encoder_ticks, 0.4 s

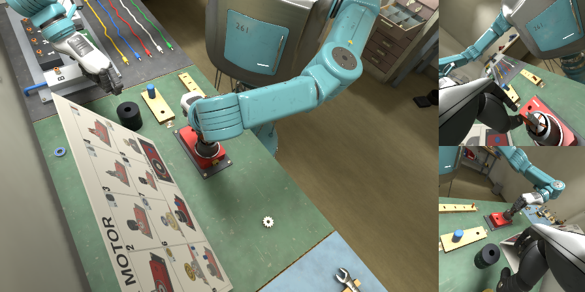R joints 97 50 -71 79 113 -81 -50, 558 -243 142, 0 0 -100, 17 99 0, 31, tips 16 15 108, 16 79 109, 6 43 74. L joints 98 3 -76 41 121 -96 -84, 538 -5 115, -8 -8 -99, 59 80 -11, 5, tips 15 -31 124, 16 -58 126, 7 -44 65. Torso joints 238. Base. Camera 879 171 621, -52 -17 -84, -42 91 8
3146,2611,1238,2947,3333,1128,1474,31,16,15,108,16,79,109,6,43,74,3163,2083,1187,2519,3425,960,1096,5,15,-31,124,16,-58,126,7,-44,65,238,0,0,2048

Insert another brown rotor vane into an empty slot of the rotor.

3145,2611,1238,2948,3332,1129,1474,32,15,15,108,15,79,108,6,43,74,3126,2153,1150,2868,3410,1180,1349,7,15,-31,124,15,-63,125,7,-43,71,239,0,0,2048
